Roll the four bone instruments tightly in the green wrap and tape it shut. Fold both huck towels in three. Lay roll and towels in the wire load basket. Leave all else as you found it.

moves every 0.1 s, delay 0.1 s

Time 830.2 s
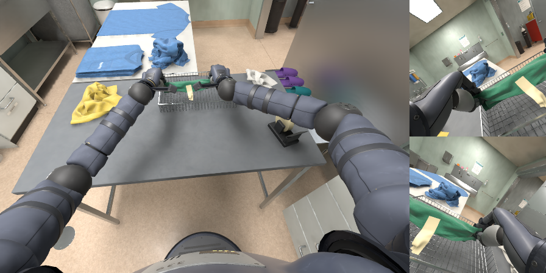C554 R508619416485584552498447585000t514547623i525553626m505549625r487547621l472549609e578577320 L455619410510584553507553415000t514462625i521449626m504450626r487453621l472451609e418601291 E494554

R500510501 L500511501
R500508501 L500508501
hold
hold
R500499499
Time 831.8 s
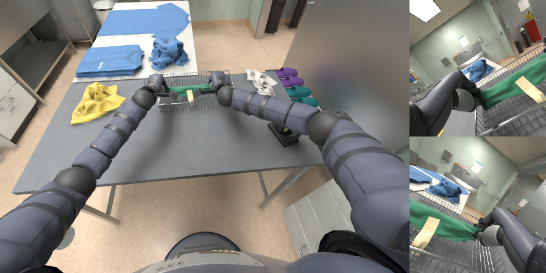C554 R508625415485584552499447585000t514547623i525553626m505549625r487547621l472549609e577580319 L455625410510584553506553415000t514462625i521449626m504450626r487453621l472451609e419602290 E494554

R501499494 L501499494
R501499494 L501500494
R501499495e505497500 L501499495
R501499495 L500500494e495501497
R501499494 L500499494e495500497
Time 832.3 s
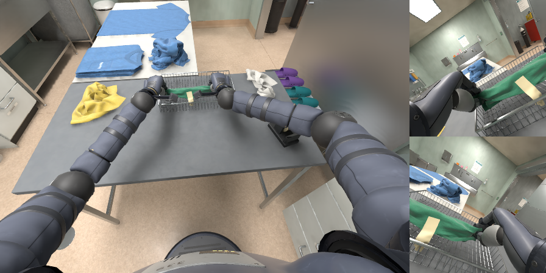C554 R508624412484584552499447585000t514547623i525553626m505549625r487547621l472549609e579580318 L455624407510584553506553415000t514462625i521449626m504450626r487453621l472451609e417604288 E494554

R501500494 L500499494e496501497
R501500494 L500499494
R501500495 L501500495
R500499495 L501499496
R500499496 L500499496
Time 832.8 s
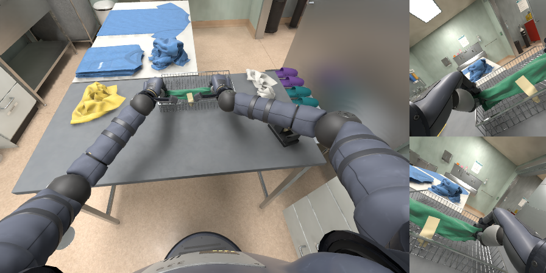C554 R509624409485584552499447585000t514547623i525553626m505549625r487547621l472549609e581580317 L455625404510584553506553415000t514462625i521449626m504450626r487453621l472451609e416605286 E494554

hold
hold
R500499499 L500499499
hold
hold
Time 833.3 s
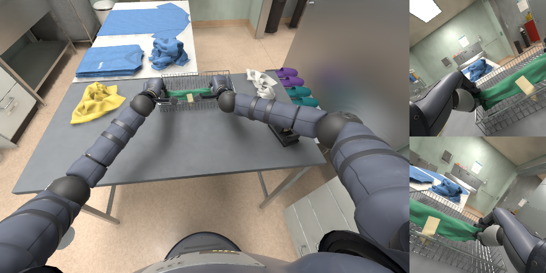C554 R509624409485584552499447585000t514547623i525553626m505549625r487547621l472549609e582580317 L455624404510584553506553415000t514462625i521449626m504450626r487453621l472451609e415605286 E494554

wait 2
R500500499 L500500499
R500500498 L500501498
R501501497500499500500 L500501497
R501501496 L501501496
R501502495500500499500 L501502496
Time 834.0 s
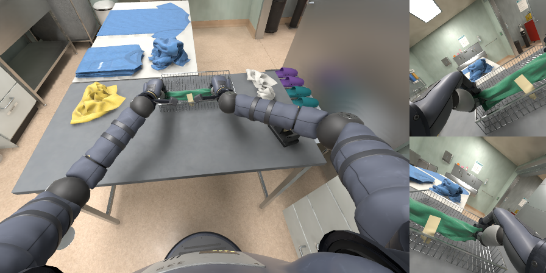C554 R509625408484584552498447585000t514547623i525553626m505549625r487547621l472549609e582581317 L456625403510584553506553415000t514462625i521449626m504450626r487453621l472451609e415606285 E494554

R501502496 L500502496
R501502496 L500501496
R500501496 L500501496
R500501496 L500501496500499501500
R501501496 L500501495
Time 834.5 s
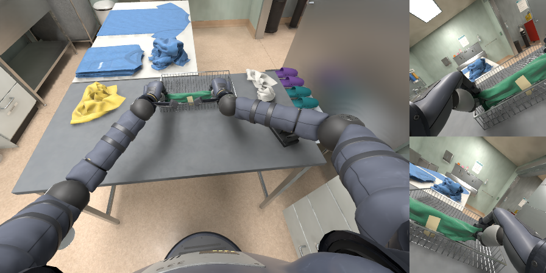C554 R509626406485584552498447585000t514547623i525553626m505549625r487547621l472549609e583582316 L456626401510584553506553415000t514462625i521449626m504450626r487453621l472451609e415607283 E494554

R501501495 L501501495
R501501495 L501501496
R501501496 L501501496
R500500496500499500500 L500501495
R500500495 L500500495
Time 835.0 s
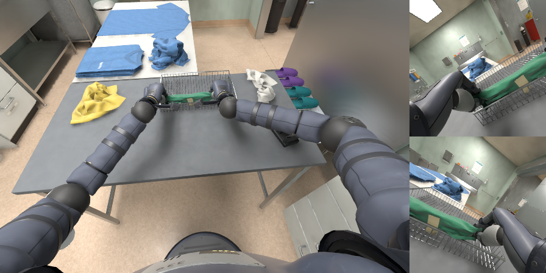C554 R509627404485584552498447585000t514547623i525553627m505549625r487547621l472549609e584582315 L456627398509584553506553415000t514462625i521449626m504450626r487453621l472451609e415608281 E494554

R500501494 L500500495
R501501494 L501500495
R501500495 L501500495
R501499496 L501499495
R501499496 L500499495
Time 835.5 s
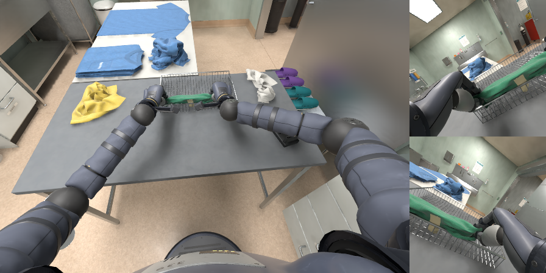C554 R510627401485584552497447585000t514547623i525553627m505549625r487547621l472549609e586583314 L456627396509584553506553415000t514462625i521449626m504450626r487453621l472451609e414610280 E494554

R501500495 L500499496
R500499495 L500500496
R500499496 L501500496
hold
hold
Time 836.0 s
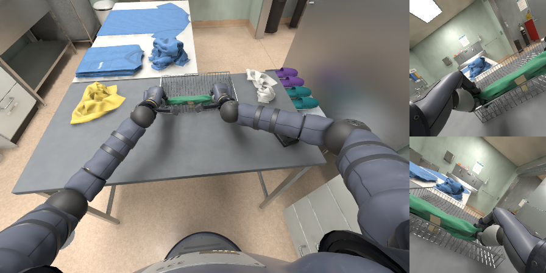C554 R510627400485584552497447585000t514547623i525553627m505549625r487547621l472549609e587583313 L457628395509584553506553415000t514462625i521449626m504450626r487453621l472451609e414610278 E494554

R500499499 L500499499
hold
hold
hold
hold
R500498499 L500498499
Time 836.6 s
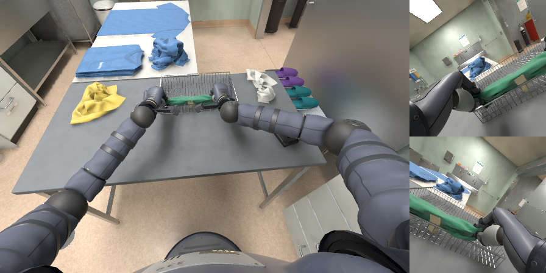C554 R510627399485584552497447585000t514547623i525553627m505549625r487547621l472549609e587583313 L457628394509584553506553415000t514462625i521449626m504450626r487453621l472451609e414610278 E494554

hold
hold
hold
R500499498499500500500 L500499499499500500500
R500499498497500500500 L500499498497500499500
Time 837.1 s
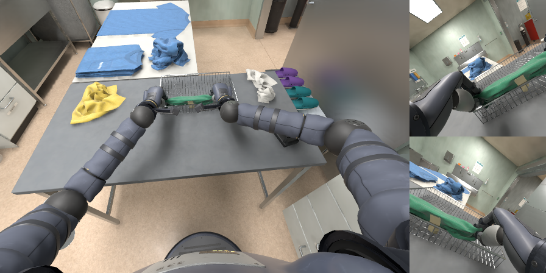C554 R510627399485584551497448585000t514547623i525553627m505549625r487547621l472549609e587583313 L457627394509584553506552415000t514462625i521449626m504450626r487453621l472451609e413610278 E494554

R500499497496500500500e501492504 L500498497496500499500
R501498497495500500500 L500499497495501500500
R501498497494500500500 L500499497494501500500
R500498497494500500500 L500498497494500499500
R500499497494500500500 L500498497494500499500
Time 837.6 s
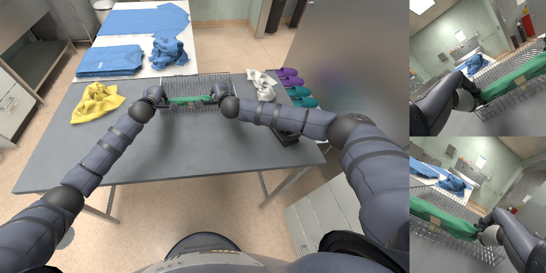C554 R510627398485589543498456590000t514547623i525553627m505549625r487547621l472549609e587579315 L457627393511589544507544410000t514462625i521449626m504450626r487453621l472451609e412607281 E494554

R501498497494500500500 L500498497494500499500
R501498497494501500500 L500498497494500500500
R501498497494500500500 L500498497494500500500
R500499497494500500500 L500498498494500499500
R500498497494500500500 L500498498494500499500
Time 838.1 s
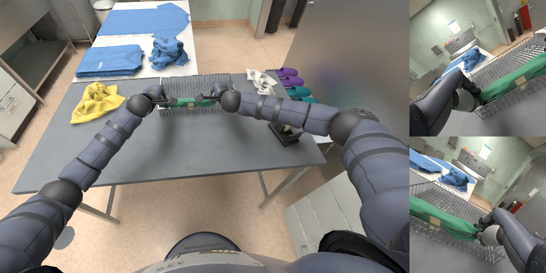C554 R510627396485593533498467594000t514547623i525553627m505549625r487547621l472549609e587576316 L457627391512593534507533406000t514462625i521449626m504450626r487453621l472451609e411605284 E494554

R500498497494500499500 L501499497494500500500e498493506
R501499497494500499500 L501499497494500500500
R500499497495500500500 L500499497495500500500
R500499498495500500500 L500499497496500499500
R501499498496500500500 L500498498496500499500
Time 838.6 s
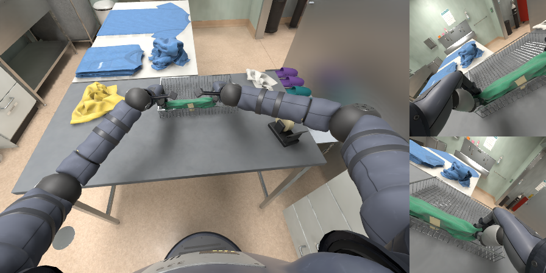C554 R510627395486596523498477597000t514547623i525553627m505549625r487547621l472549609e586574318 L457627390513596525507524403000t514462625i521449626m504450626r487453621l472451609e411602286 E494554

R501499498497500500500 L500498499497500500500
R500499499
L500500499
hold
hold
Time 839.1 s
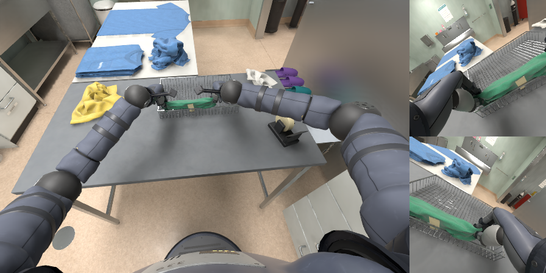C554 R510627394486597520498479598000t514547623i525553627m505549625r487547621l472549609e586573318 L457627390513597522507521403000t514462625i521449626m504450626r487453621l472451609e411601287 E494554

R500498499
R500497500501500500500 L500498500501500500500
R500497500502499500500 L500497500
R500497500502499500500 L499496500502500500500
R501497500502500500500 L500496500502500500500
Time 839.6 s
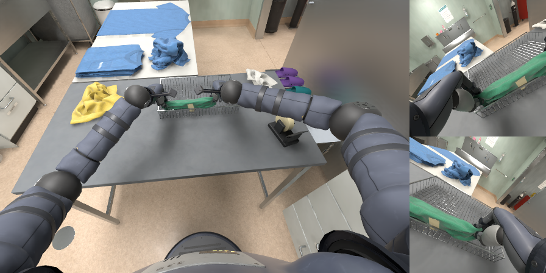C554 R510626395486596522497477597000t514547623i525553627m505549625r487547621l472549609e586573318 L457626390512596524507523403000t514462625i521449626m504450626r487453621l472451609e411601287 E494554

R500497500502500501500 L500497500502500500500
R500497500502500501500 L500498500502501500500
R500497500502500500500 L500498500502501500500
R501498500502500500500 L500498500502500500500
R500498500503500500500 L500498500502499500500
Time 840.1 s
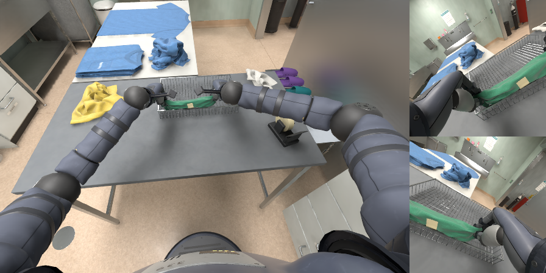C554 R510625395485596525497474596000t514547623i525553627m505549625r487547621l472549609e587574318 L457625390513596527507526404000t514462625i521449626m504450626r487453621l472451609e411602287 E494554

L500498500502500500500
R500498500502500500500 L500497500502500501500
R500498500502500500500 L499498500502500501500
R500498500502500500500 L500498499502500500500
R501498500
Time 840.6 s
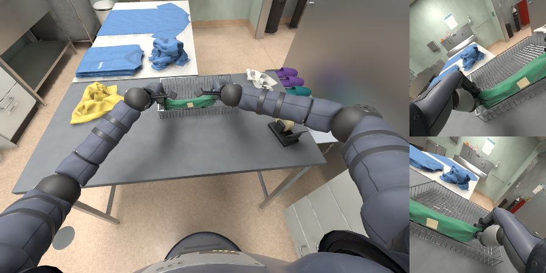C554 R510624396485594530497470595000t514547623i525553627m505549625r487547621l472549609e587575317 L457624391512595530507530405000t514462625i521449626m504450626r487453621l472451609e410603286 E494554

R501498499501500500500 L500499500501500500500
L500499500
hold
hold
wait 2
R500497499502500500500 L500497499502500500500
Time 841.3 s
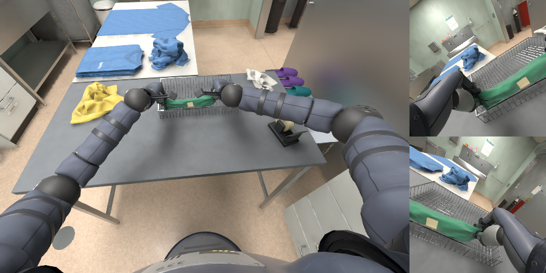C554 R510624396485594530497469595000t514547623i525553627m505549625r487547621l472549609e588575317 L457624391512594531507531405000t514462625i521449626m504450626r487453621l472451609e410603285 E494554

R500495499504500500500e502499499 L500495498505500500500
R500492498507500501500e504500498 L500493497507500501500
R500491497508500501500 L500491497508500501500
R501491496509500500500 L500491497508500500500
R502492496509500500500 L501491496509500500500
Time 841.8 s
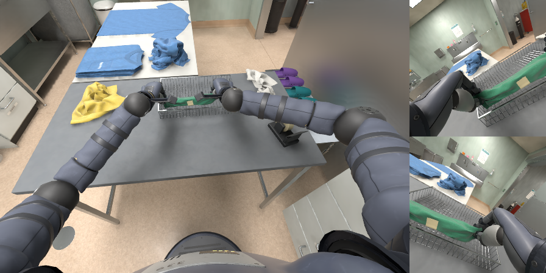C554 R510620395485590542498457590000t514547623i525553627m505549625r487547621l472549609e590576316 L457620390511590542507542409000t514462625i521449626m504450626r487453621l472451609e409605282 E494554

R504495493509500500500 L504494493509500501500
R506496490509500501500 L507496489509500501500
R508498486508500501500 L508498486509500501500
R509499486508500500500 L509499485509500501500
R508500486509500500500 L509500485509499500500e504512483
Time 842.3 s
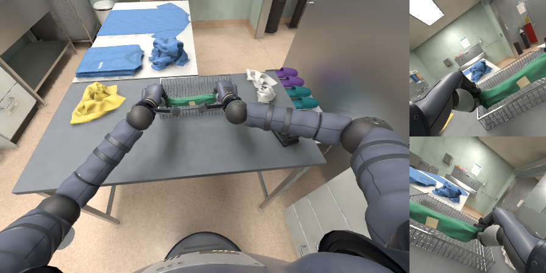C554 R513618390484582556498444582000t514547623i525553627m505549625r487547621l472549609e595580311 L460618385509582557506557418000t514462625i521449626m504450626r487453621l472451609e411612274 E494554

R509501486509500500500 L509500486509499500500e505512483
R509501486508499501500 L509500486508500501500e507513482
R509500486508499501500 L509500485508500501500e509514481
R509500485509500500500e510504490 L509500485509500501500e510513480
R509500486509500500500 L509501485509500500500e511513479
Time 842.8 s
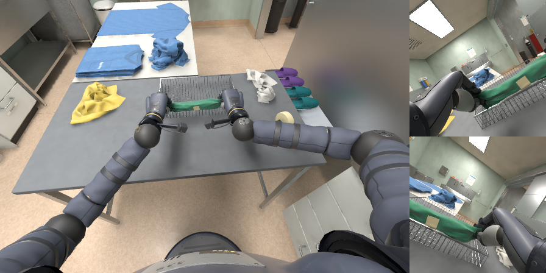C554 R518618383484571568498431572000t514547623i525553627m505549625r487547621l472549609e601584304 L465618378508572569506569428000t514462625i521449626m504450626r487453621l472451609e414619264 E494554

R509502486509500500500 L509502485509500500500e512513479
R509503486509500500500 L509503486509499501500e514512479
R509504486508500501500 L509504486509499501500e516512478
R509505486508500501500 L509505486509500500500e518511476
R509507486509500500500 L509506486509500501500
